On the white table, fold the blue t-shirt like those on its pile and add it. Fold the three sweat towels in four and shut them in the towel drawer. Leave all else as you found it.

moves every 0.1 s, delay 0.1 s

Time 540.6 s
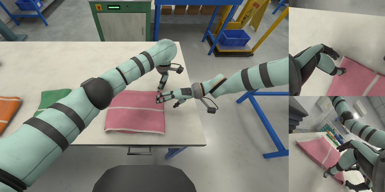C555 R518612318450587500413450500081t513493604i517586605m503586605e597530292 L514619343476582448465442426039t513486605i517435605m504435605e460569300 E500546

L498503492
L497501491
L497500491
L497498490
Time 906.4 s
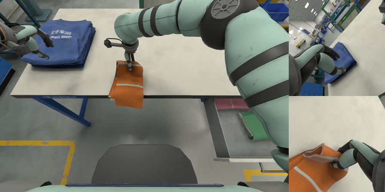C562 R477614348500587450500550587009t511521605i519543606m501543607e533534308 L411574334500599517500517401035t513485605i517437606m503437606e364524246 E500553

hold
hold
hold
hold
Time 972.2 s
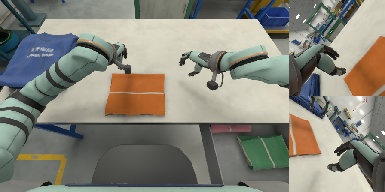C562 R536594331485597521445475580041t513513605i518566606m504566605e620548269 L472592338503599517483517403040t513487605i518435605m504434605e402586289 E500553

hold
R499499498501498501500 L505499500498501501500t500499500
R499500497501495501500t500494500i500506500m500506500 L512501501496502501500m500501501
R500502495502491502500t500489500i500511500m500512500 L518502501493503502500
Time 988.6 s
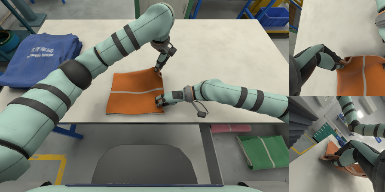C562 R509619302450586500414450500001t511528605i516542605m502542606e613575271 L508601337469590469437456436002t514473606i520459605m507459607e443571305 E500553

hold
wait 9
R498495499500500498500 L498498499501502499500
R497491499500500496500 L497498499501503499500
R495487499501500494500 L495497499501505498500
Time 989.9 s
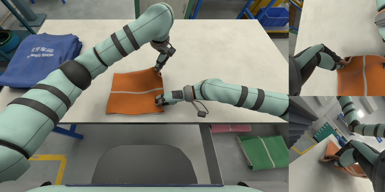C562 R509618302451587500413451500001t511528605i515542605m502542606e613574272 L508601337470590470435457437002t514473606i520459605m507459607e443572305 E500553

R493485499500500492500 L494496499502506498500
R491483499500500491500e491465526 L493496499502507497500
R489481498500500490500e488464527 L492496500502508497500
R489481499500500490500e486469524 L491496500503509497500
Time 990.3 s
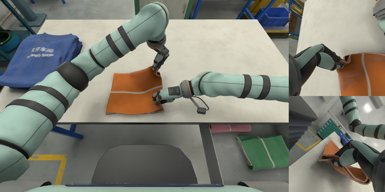C562 R506612302462593500407462500001t511528605i515542605m502541606e611561281 L506600338470592475428461443002t514473606i520459605m507459607e440573304 E500553

R489483499500500490500m502494497 L491496499503509497500
R487484498500500490500 L490495499502509496500
R486484498500500491500 L488494500502510495500
R485484498500500491500 L487493500502510494500
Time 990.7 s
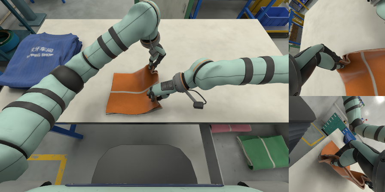C562 R502605302477597500403477500001t511528605i515541605m503541606e604549290 L502599338472595483418468452002t514473606i520459605m507459607e435576303 E500553

R484484499500500491500 L486493499502510494500
R483484499500500491500 L485493499502510494500
R482485498500500491500 L484493500502510494500
R482487498500500492500 L484493500502510494500
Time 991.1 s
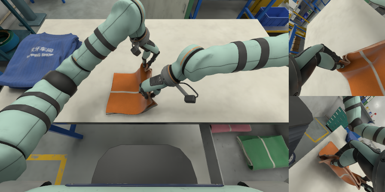C562 R496599302490600500400490500001t511527605i515541605m503541605e595541297 L496596338480597491409478465002t515473606i520459605m507459607e429579302 E500553

R482488499500500492500 L484493500502510494500
R482490498500500491500 L484494500502510494500
R482492498500500491500 L484495500502510493500e491509492
R483495499500500492500 L484497500502511492500e493512491
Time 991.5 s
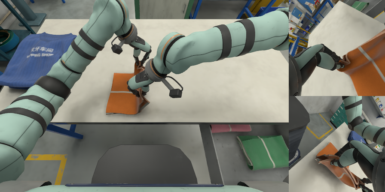C562 R488595302504600500400504500001t511527605i515541605m503541605e582534304 L489594339488599497403488479001t515473606i520459605m507459607e422582299 E500553

R484498499501500492500 L485499500502511492500t500475491
R485501499501500491500 L485501500501510491500
R485501499500500490500 L485501501501510489500
R485502498500500491500 L484502501500510489500
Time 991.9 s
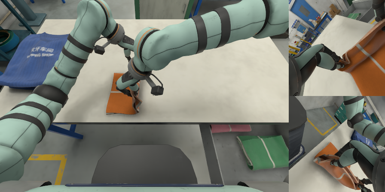C562 R482595302518598500402518500001t511527605i515540605m504541605e569528307 L483594340502600500400502495001t515473606i521458605m507459607e418587295 E500553

R485503498500500491500 L484503500500510490500
R484505499500500491500 L484505500500510490500
R483507498501500492500 L484507500499511490500
R484508498501500492500 L484509500499511491500
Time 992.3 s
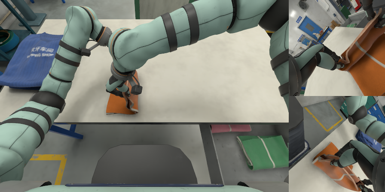C562 R475597302532595500405532499001t511526605i515540605m504540605e554525309 L476597340519598498402519511001t516472606i521458605m507459607e415591291 E500553

R484509499500500492500 L485510500499510492500
R485510499500500493500 L485511500498508493500
R486511499501500494500 L486510500498507493500
R488510499501500494500 L488509500498507494500
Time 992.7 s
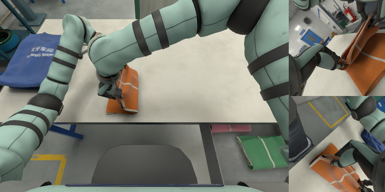C562 R468602302543590500410543499001t511526605i515540605m504540605e541527308 L470602340531595492408532524001t516472606i521458605m507459607e413593289 E500553

R490509498501500495500 L490509500499506495500
R493507498500500497500 L493507499499504496500
R496505499500500497500 L496505499499503498500
R498502499
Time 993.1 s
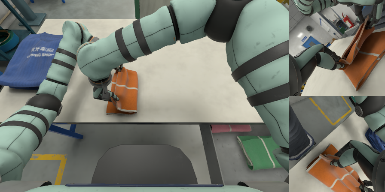C562 R464606302550587500413550499001t511526605i515540604m504540605e532529306 L466606341537592487413539530001t516472606i521458605m507459607e412593288 E500553

L500499499
hold
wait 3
R502499499 L502498499
R503499499 L503498500
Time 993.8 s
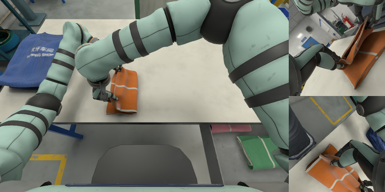C562 R464607302550586500414550500001t511526605i515540604m504540605e530530306 L465607341537592487413539531001t516472606i521458605m507459607e412593289 E500553

L503499500
L502499499
R501498499
hold
R500499499 L500499499
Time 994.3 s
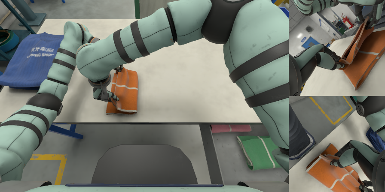C562 R464607302550586500414550500001t511526605i515540604m504540605e530530306 L466607341537592487413539531001t516472606i521458605m507459607e412593289 E500553

R499501499 L499500499500501499500
R498503498500500499500 L497503500500501498500
R496505498500500498500 L496505500499502498500
R494507498500500497500 L495507500499503498500
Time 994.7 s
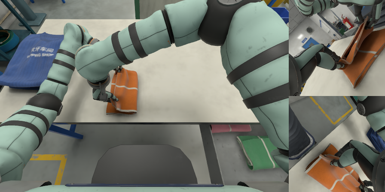C562 R463608302551586500414551500001t511526605i515540604m504540605e529531306 L465608341539591486415541532001t516472606i521458605m507459607e412593289 E500553

R493509498501500497500 L493508500500503497500
R493509498501500497500 L493508500499503497500
R494508498500500497500 L494508500499503498500
R495507498500500498500 L495507500500503498500
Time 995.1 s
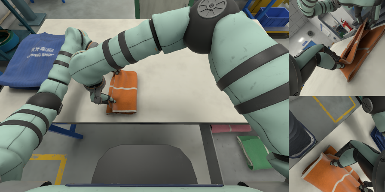C562 R460612302556583500417556500001t511526605i515540604m504540605e523534304 L462612341542589482418545535001t516472606i521458605m507459607e413592289 E500553

R496505498500500498500 L496505500
R498503498 L498502499500501500500
hold
L501498499500500500500
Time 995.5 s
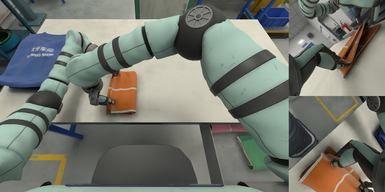C562 R458615302558582500418558499001t511526605i515540604m504540605e519537303 L460615341543588481420547537001t516472606i521458605m507459607e413591290 E500553

hold
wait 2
Re501507501
Re505515503
Rt503519494i501492497m500499498 Lt498480493i496508496m497506496
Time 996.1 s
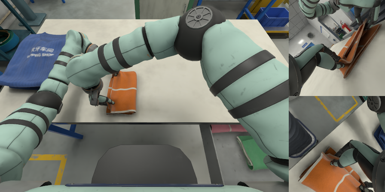C562 R458615302558582500418558499001t511526605i515540604m504540605e520538303 L460615342543588481420547537001t516472606i521458605m507459607e413591290 E500553

R503498499t503506497i502504500m500510500e504507502 L503498499t497494497i497496500m497495499
R504497499t502492499i502521501m500522502 L503497498t497509499i498482501m498484500
R504497499t502488499i502524501m500517500 L503497498t498514499i500478500m500477501
R504497499t502486499i502523498m500513499 L503498498t499516499i499478498m500481499
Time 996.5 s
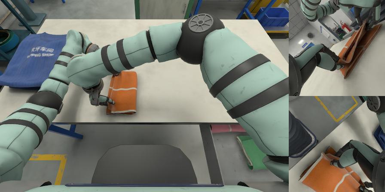C562 R459615302557582500418557499014t512524604i517549607m503554606e522541304 L461615341543588481420547537012t513475605i518450607m504450607e413592290 E500553

R505497499t500492500i501512499m500508499 L504498497t499509499i500489498m500490498e506501501
R505497499t500497500i500504500m500505500 L504497497t500503499e506502501
R504497499 L504497498i500501500
R504497499 L504498498
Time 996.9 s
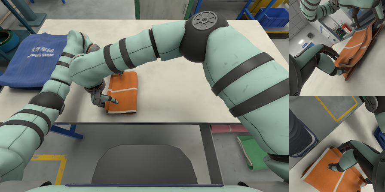C562 R460614302558582500418558499038t513514604i518566605m503564605e523540305 L462614341543588481420547537039t513486604i518435605m504436605e414593290 E500553

R504497499 L503497497
R504497499 L503497497
R504497499 L504497498
R501497499 L502497498
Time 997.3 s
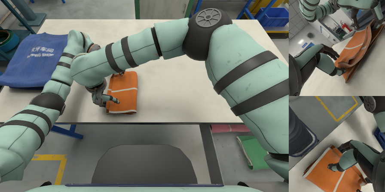C562 R462614302558582500418558499038t513514604i518565606m503564605e524539305 L463614340543588481420547537038t513486604i518436605m504435605e414593289 E500553

R497498499 L497497499
R494499499 L494498500
R493499499 L493498501
R493498499 L493498501
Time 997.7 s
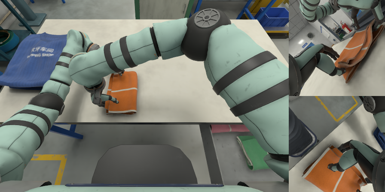C562 R460613302558582500418558499038t513514604i518565606m503564605e523540304 L462614340543588481420547537038t513486604i518436605m504435605e414593289 E500553

R493498499 L494498500
R493499499 L494498500
R494499499 L493499500
R494499499 L493499500
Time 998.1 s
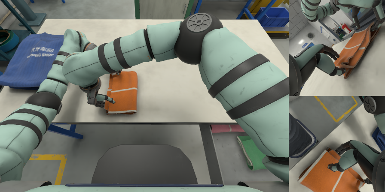C562 R456613302558582500418558499038t513514604i518565606m503564605e519541303 L458613341543588481420547537038t513486604i518436605m504435605e412591290 E500553

R493498499 L493498501
R493498499 L493498501
R493499499 L494498500500500500500
R493499499 L494498500
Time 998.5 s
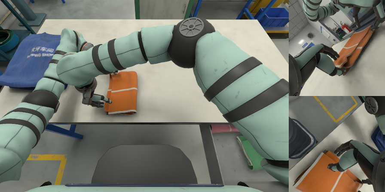C562 R453613302558582500418558499038t513514604i518565606m503564605e517541301 L455614342543588481420547537038t513486604i518436605m504435605e411590290 E500553

R493499498 L493498500
R496498499 L495498500
R499498499
hold
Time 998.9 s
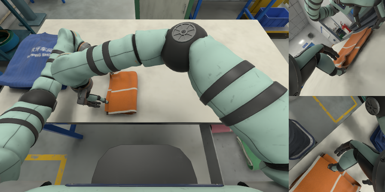C562 R450613302558582500418558499038t513514604i518565606m503564605e514542300 L452614343543588481420547537038t513486604i518436605m504435605e409589290 E500553

hold
R501494499501501501500t500497500i500503500m500503500 L499492499500498501500
R500489500501502501500t500492500i500508500m500509500 L497486499501496502500
R500484500500503502500t500492500i500508500m500509500 L495480498501494502500
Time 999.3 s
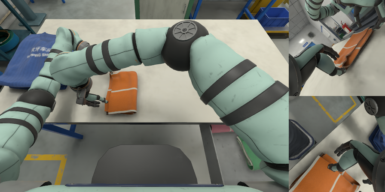C562 R450612302557582500418557501041t513513604i518566606m503566605e514542300 L451612343543589482419546535038t513486604i518436605m504435605e409589290 E500553

R500481501500504503500 L493475498501491503500
R501481503500504503500t500497500 L491474498501489504500
R501483503500505503500 L489475498501488504500
R503487504500508503500 L488478497500486503500e488502490
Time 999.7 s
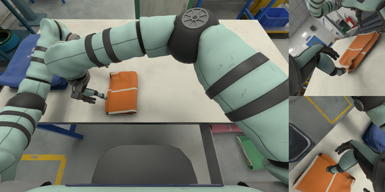C562 R450605303553584497416554506055t513506604i518573606m503573605e516537301 L447602343540591489412541524038t513486604i518436605m504435605e402589287 E500553

R504489505501509502500 L488481497499485503500
R506490506501509502500 L488482496499485504500
R507491506501509502500 L487483495499486504500
R509492507501510503500 L487484495499486503500
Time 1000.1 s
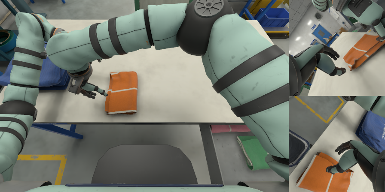C562 R451601306549586491415550518056t512505604i518573606m503574605e520533303 L441594342536593498407536502038t513486604i518436605m504435605e396590281 E500553

R510492508501510503500 L487485495499485503500
R510492508501509502500 L487486494499485503500
R511493509501509502500 L486486494499485504500
R511494510500509502500 L486487494499485504500e489500489
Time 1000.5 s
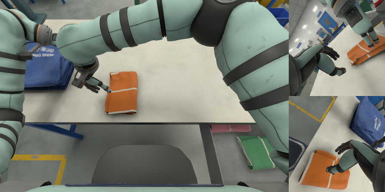C562 R455598309544588485417547531056t512505604i518573606m503574605e526530305 L435588340531595504407531480038t513486604i518436605m504435605e389589275 E500553

R511494509500509502500 L487488494499485503500
R511495510501510502500 L487489494500485503500
R511496510501510502500 L487490494500485504500
R510497510501509502500 L487491494499485504500
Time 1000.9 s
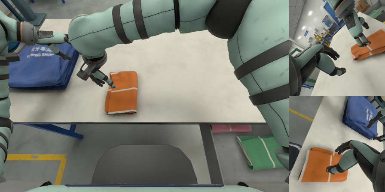C562 R460596315538590479422543545056t512505604i518573606m503574605e533527306 L427583338522597510414525455038t513486604i518436605m504435605e382588268 E500553

R510497510501509502500 L488491495499485503500
R509498511502512502500 L488491495499485502500
R508499512503514502500e505493499 L488491495499485502500e493498490
R509499512503514502500e504492499 L487492495499485501500
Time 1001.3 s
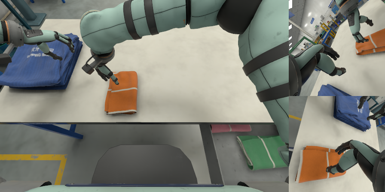C562 R463596320530592475430539560056t512505604i518573606m503574605e537524307 L421580336516598513426521436038t513486604i518436605m504435605e377586262 E500553

R509499512503514502500 L487493495499485500500
R508500513503515502500 L487493495500485501500
R509500515503515502500 L487493495500484501500
R508500515503515502500 L488493496499484500500
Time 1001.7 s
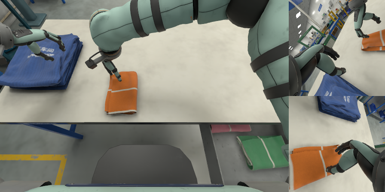C562 R466597326523594473442535574056t512505604i518573606m503574605e539522307 L415578335512598516441520422038t513486604i518436605m504435605e375585258 E500553

R508501515503515501500 L488494496499485500500
R507501514503515502500 L489494495499485501500e495496493
R507502514503515502500 L490494495499485501500e496496495
R507502514503514502500 L491496495500484501500
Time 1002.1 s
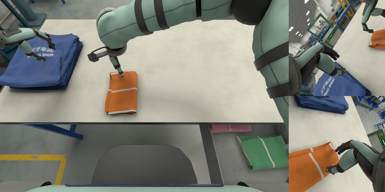C562 R468598333514595473461530587056t512505604i518573606m503574605e540521307 L409576333508598517462519409038t513486604i518436605m504435605e371582254 E500553

R506503514503514501500 L493496495500484501500
R505504513503515500500 L495496495499485500500
R503506512504515499500 L496498496499486500500
R502509511504513497500 L497499496500488501500
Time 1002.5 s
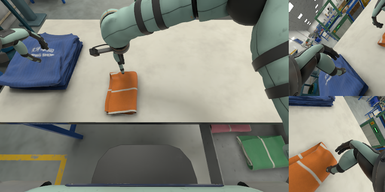C562 R470600339507596474481526595056t512505604i518573606m503574605e538521306 L406575332504598517485518403038t513486604i518436605m504435605e369579251 E500553

R502511509503511497500 L498498496500489501500
R502510507502509497500 L499498497500492500500e499498501
R501507504502507498500 L501498497500495500500
R501503501 L501498498500497500500
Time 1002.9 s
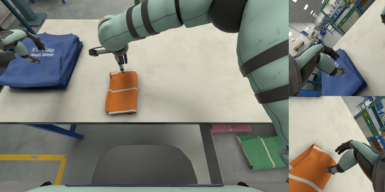C562 R471605344507597477498524597056t512505604i518573606m503574605e532523305 L405575330501598518499518402038t513486604i518436605m504435605e367576250 E500553

hold
hold
R501499499
hold
R500501499
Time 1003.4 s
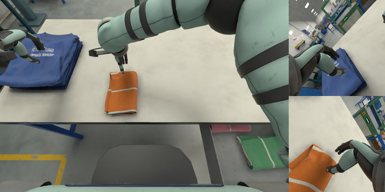C562 R471606344507597477500523597056t512505604i518573606m503574605e531524305 L405575330501598517501517402038t513486604i518436605m504435605e367575250 E500553

R500504500
R500507500
R500510499
R500511500
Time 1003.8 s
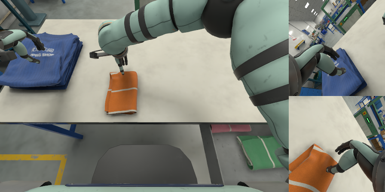C562 R470609344507597477499523597056t512505604i518573606m503574605e530526305 L405575330501598517501517402038t513486604i518436605m504435605e367575250 E500553

R500512500501500500500
R501514498
R501513497
R501511497
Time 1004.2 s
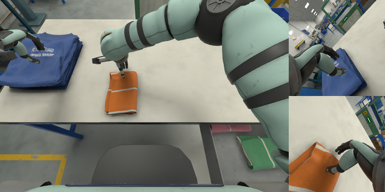C562 R470615344507597478499522598056t512505604i518573606m503574605e529530306 L405575330501598517501517402038t513486604i518436605m504435605e367575250 E500553

R501510497
R501508497
R501505498
R501502498
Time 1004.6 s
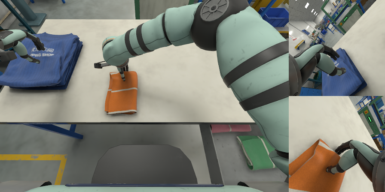C562 R470620344507597478499522598056t512505604i518573606m503574605e528534306 L405575330501598517501517402038t513486604i518436605m504435605e367575250 E500553

R501501498
Ri500501500
hold
Rt500503500i501499500m500497500
R501501497498500500500t500505500i501496500m500495500
R501501496497500500500m500495500
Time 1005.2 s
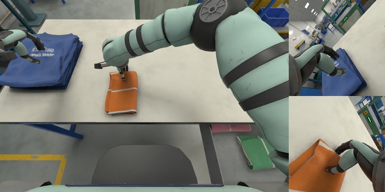C562 R470620344507597479499521598055t512505604i517573605m503573605e527534306 L405575331501598517501517402038t513486604i518436605m504435605e367575250 E500553

R501501495496500500500t500505500i500495500m500495500
R502501495496500500500t500505500i500495500m500495500
R502501495496500500500i500495500m500495500
R501501495495500500500t500504500i500495500m500495500
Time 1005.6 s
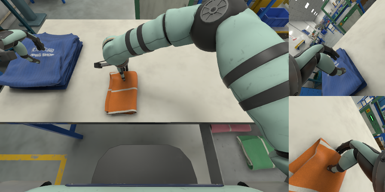C562 R470620343507597475500525597046t512510604i518569605m503567605e528535306 L405575330501598517501517402038t513486604i518436605m504435605e367575250 E500553

R501501495494500500500t500504500i500495500m500495500
R501501495494500500500t500504500i500495500m500495500
R501501495494500500500t500504500i500496500m500495500
R501501495493500500500t500504500i500496500m500495500
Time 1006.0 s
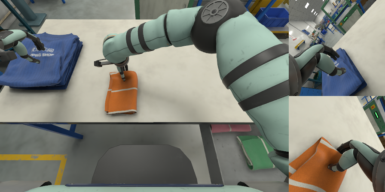C562 R470620341507595468500532595036t512514604i517563605m503561605e529536307 L405575330501598517501517402038t513486604i518436605m504435605e367575250 E500553

R501501495492500499500t500504500i500496501m500495500
R501501496491500500500t500504500i500497501m500495500
R501501496491500500500t500505500i500497501m500495500
R501500496491500500500t500505500i500496500m500495500
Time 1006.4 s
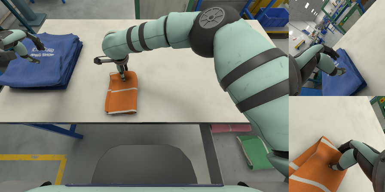C562 R470620340507590458500542591026t512518605i517556605m503556605e529540307 L405575330501598517501517402038t513486604i518436605m504435605e367575250 E500553

R501499495494500500500t500505500i500496500m500495500
R501498495t500506500i500495500m500495500
R501497495t500506500m500495500
R501496496t501507500i500495500m500494500
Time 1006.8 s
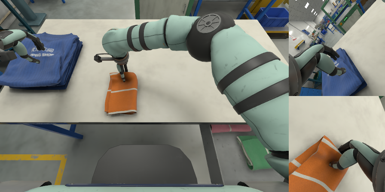C562 R470620338508586450500550587017t512522605i517552605m503550606e528542307 L405575330501598517501517402038t513486604i518436605m504435605e367575250 E500553

R501496498t501508499i500494500m500494499
Rt501504499m500493499
R501497499i500493500m500493499e497498499
Ri500492499m500493499
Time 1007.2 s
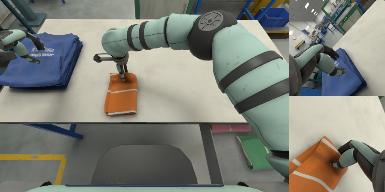C562 R470619338507586450500550587013t512522606i517549606m503547606e529541307 L405575330501598517501517402038t513486604i518436605m504435605e367575250 E500553

R502497499i500492498m500492499
Rt500508498i500495498m500497498
R501497498t501517496i499492497m501495497
Rt502525493i499489495m501493495
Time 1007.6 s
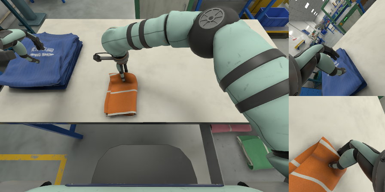C562 R470619338507586450500550587011t512518606i518542605m503542607e529539307 L405574330501598517501517402038t513486604i518436605m504435605e367575250 E500553

R501498499t503529491i499487494m501491495
hold
hold
Rt503528491
